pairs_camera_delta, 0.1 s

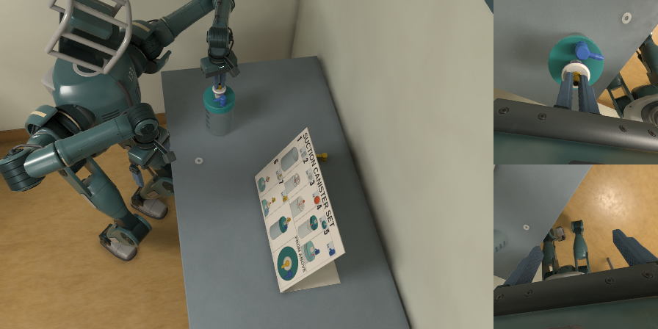R -254 4 1355, -4 54 84, -50 72 -48, 110. L -92 -269 1672, -4 54 84, -91 32 -25, 10. Base. Camera 1502, 4 -54 -84

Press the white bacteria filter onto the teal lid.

R: position x=+1 y=+0 z=+0 rotation rx=+0.0 ry=-0.1 rz=+0.0 | L: position x=+0 y=+0 z=+0 rotation rx=+0.4 ry=-0.3 rz=+0.4 grip=-10 | base forward=+0 left=+0 turn_left=+0.0
